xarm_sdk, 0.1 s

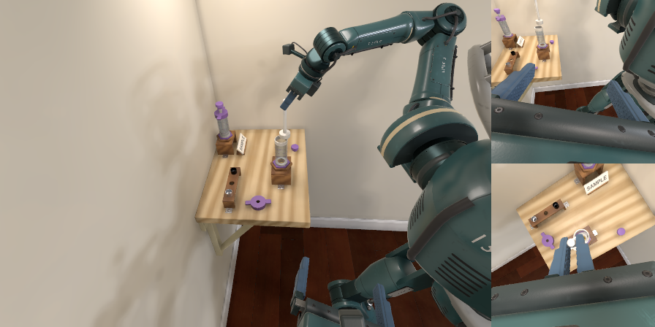R 323 -462 329, 46 -25 -85, -49 -87 0, 11. L 321 56 307, -31 -90 -30, -90 38 -20, 110. Base. Camera 440 232 751, 3 -73 -68, -99 5 -10
right.set_servo_cartesian([323.4, -462.2, 329.2, -179.8, -31.4, -29.3])
right.set_gripper_position(82)
left.set_servo_cartesian([320.8, 56.0, 307.0, -147.2, -68.9, -143.8])
left.set_gripper_position(850)
base.move(0.0, 0.0, 0.0)

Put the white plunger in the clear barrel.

right.set_servo_cartesian([326.9, -467.9, 328.2, -179.8, -31.4, -29.3])
right.set_gripper_position(61)
left.set_servo_cartesian([320.9, 56.1, 306.9, -147.2, -68.9, -143.8])
base.move(-0.2, -0.2, 0.0)
